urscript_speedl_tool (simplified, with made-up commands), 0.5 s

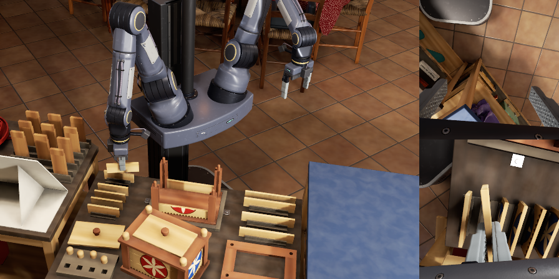R -256 1230 1396, 0 100 0, 12 0 -99, 7. L 373 1069 1685, 0 100 0, 77 0 64, 110. Base. Camera 1350, 3 62 79, 100 -4 0

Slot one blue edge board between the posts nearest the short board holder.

right: speedl(in_tool([0.136, 0.090, -0.125, 0.00, 0.00, -1.42]), a=5)
right: rq_move(255)
left: speedl(in_tool([0.000, 0.000, 0.000, 0.00, 0.00, 0.00]), a=5)
left: rq_move(0)
set_base([0.000, 0.000, 0.000])
